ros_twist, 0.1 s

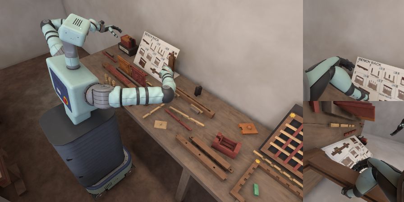R 680 -114 171, 85 -2 -52, 2 100 0, 46, tips 13 9 104, 20 68 105, 5 68 105. L 542 332 341, 47 -67 -57, -82 -57 0, 70, tips 13 2 105, 20 -81 105, 5 -81 105. Base. Camera -159 -858 1001, 45 52 -72, 75 -66 0

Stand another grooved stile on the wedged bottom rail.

right_twist: {linear: {x: -0.022, y: 0.006, z: 0.020}, angular: {x: 0.00, y: 0.00, z: 0.00}}
right_gripper: {position: 0.047}
right_thumb: {thumb_x: 0.000, thumb_y: 0.000, thumb_z: 0.000}
right_index: {index_x: 0.000, index_y: 0.000, index_z: 0.000}
right_middle: {middle_x: 0.000, middle_y: 0.000, middle_z: 0.000}
left_twist: {linear: {x: -0.012, y: -0.058, z: -0.020}, angular: {x: -0.02, y: 0.01, z: -0.09}}
left_gripper: {position: 0.062}
left_thumb: {thumb_x: 0.000, thumb_y: 0.000, thumb_z: 0.000}
left_index: {index_x: 0.000, index_y: 0.000, index_z: 0.000}
left_middle: {middle_x: 0.000, middle_y: 0.000, middle_z: 0.000}
cmd_vel: {linear: {x: 0.000, y: 0.000}, angular: {z: 0.00}}
